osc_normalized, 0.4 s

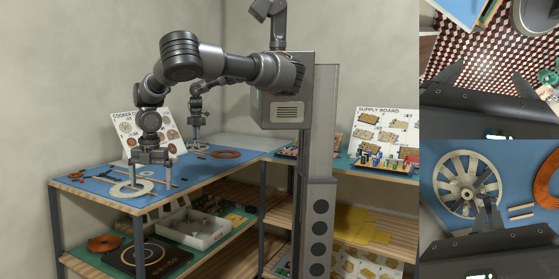R 397 -659 927, 0 1 -100, -79 61 1, 13. L 500 300 959, 0 0 -100, -98 20 0, 110. Base. Camera 303 1316 1312, 1 -98 -20, -100 -1 -1

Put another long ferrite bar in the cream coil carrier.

[-0.069, -0.518, -0.068, 0.000, 0.000, 0.000, 0.86, 0.000, 0.000, 0.000, 0.000, 0.000, 0.000, -1.00, 0.000, 0.000, 0.000]
